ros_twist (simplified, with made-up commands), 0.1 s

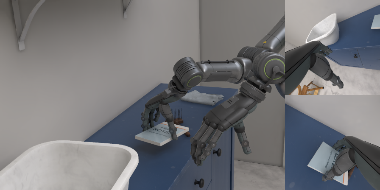R 801 -13 71, 0 1 -100, 63 -78 -1, 105, tips 17 -7 148, 25 116 150, 5 116 149, -15 116 145, -33 112 128. L 707 330 145, 0 0 -100, -100 0 0, 114, tips 18 13 147, 25 -124 148, 5 -124 149, -15 -125 145, -33 -123 122. Camera 1033 1193 608, -14 -94 -31, -98 17 -6

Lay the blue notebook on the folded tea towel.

right_twist: {linear: {x: -0.038, y: -0.144, z: 0.068}, angular: {x: 0.13, y: 0.07, z: 0.34}}
right_gripper: {position: 0.090}
right_thumb: {thumb_x: 0.000, thumb_y: 0.000, thumb_z: 0.000}
right_index: {index_x: 0.000, index_y: 0.000, index_z: 0.000}
right_middle: {middle_x: 0.000, middle_y: 0.000, middle_z: 0.000}
right_ring: {ring_x: 0.000, ring_y: 0.000, ring_z: 0.000}
right_little: {little_x: 0.000, little_y: 0.000, little_z: 0.000}
left_twist: {linear: {x: 0.000, y: 0.001, z: 0.000}, angular: {x: 0.00, y: 0.00, z: 0.00}}
left_gripper: {position: 0.114}
left_thumb: {thumb_x: 0.000, thumb_y: 0.000, thumb_z: 0.000}
left_index: {index_x: 0.000, index_y: 0.000, index_z: 0.000}
left_middle: {middle_x: 0.000, middle_y: 0.000, middle_z: 0.000}
left_ring: {ring_x: 0.000, ring_y: 0.000, ring_z: 0.000}
left_little: {little_x: 0.000, little_y: 0.000, little_z: 0.000}
